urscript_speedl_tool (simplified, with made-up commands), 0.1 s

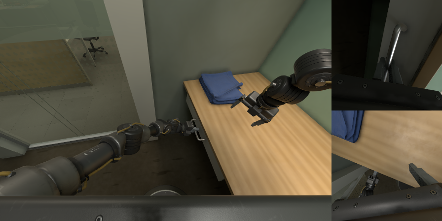R 365 455 336, -5 97 26, 65 23 -73, 108. L 211 739 413, 86 48 16, 48 -87 9, 12. Base. Head 0 52. Camera 1496, 0 78 62, 100 0 0

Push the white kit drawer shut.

right: speedl(in_tool([0.000, 0.000, 0.000, 0.00, 0.00, 0.00]), a=5)
right: rq_move(5)
left: speedl(in_tool([0.000, 0.000, 0.000, 0.00, 0.00, 0.00]), a=5)
left: rq_move(255)
set_base([0.000, 0.000, 0.00])
set_head([0.00, 0.00])
